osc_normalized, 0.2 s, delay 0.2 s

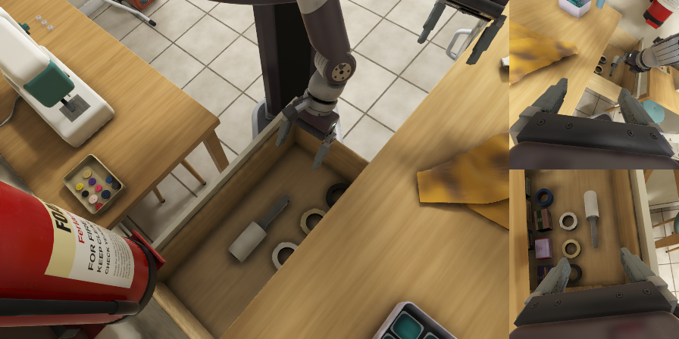R 398 -30 892, 39 -34 -86, -67 -75 -1, 92. L 271 278 1044, 66 -49 -56, -49 -85 18, 94. Camera 750 -66 1623, -40 -9 -91, 4 99 -11

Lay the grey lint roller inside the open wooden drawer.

[-0.030, 0.022, 0.046, 0.000, 0.000, 0.000, -0.96, 0.000, 0.000, 0.000, 0.000, 0.000, 0.000, -1.00]
